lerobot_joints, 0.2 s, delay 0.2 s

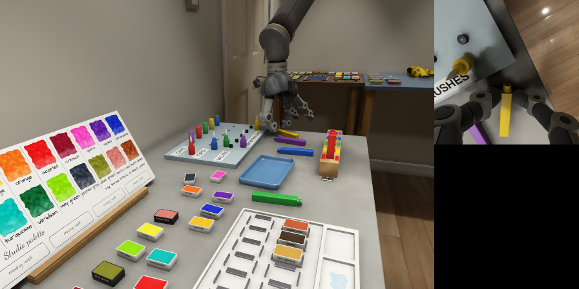R joints -4 54 16 96 -34 42 104, 594 150 24, -5 -3 -100, 14 -99 2, 14, tips 0 -20 176, 30 120 161, 0 18 178, -30 124 158. Torso joints 829. Base. Camera -135 738 302, 84 -42 -34, -46 -89 -4
{"j1.pos": -4.2, "j2.pos": 54.2, "j3.pos": 15.6, "j4.pos": 95.8, "j5.pos": -34.2, "j6.pos": 42.4, "j7.pos": 104.4, "grip.pos": 9, "thumb_x.pos": 0.0, "thumb_y.pos": -19.7, "thumb_z.pos": 175.7, "index_x.pos": 30.3, "index_y.pos": 120.0, "index_z.pos": 161.1, "middle_x.pos": 0.0, "middle_y.pos": 17.8, "middle_z.pos": 178.3, "ring_x.pos": -30.3, "ring_y.pos": 123.7, "ring_z.pos": 157.8, "t1.pos": 828.9, "forward.pos": 0.0, "left.pos": 0.0, "turn_left.pos": 0.0}

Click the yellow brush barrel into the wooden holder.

{"j1.pos": -3.2, "j2.pos": 51.7, "j3.pos": 16.5, "j4.pos": 97.1, "j5.pos": -33.7, "j6.pos": 44.2, "j7.pos": 102.4, "grip.pos": 0, "thumb_x.pos": 0.0, "thumb_y.pos": 8.1, "thumb_z.pos": 162.0, "index_x.pos": 30.3, "index_y.pos": 118.1, "index_z.pos": 163.1, "middle_x.pos": 0.0, "middle_y.pos": -24.0, "middle_z.pos": 153.7, "ring_x.pos": -30.3, "ring_y.pos": 117.5, "ring_z.pos": 163.0, "t1.pos": 828.9, "forward.pos": 0.0, "left.pos": 0.0, "turn_left.pos": 0.0}
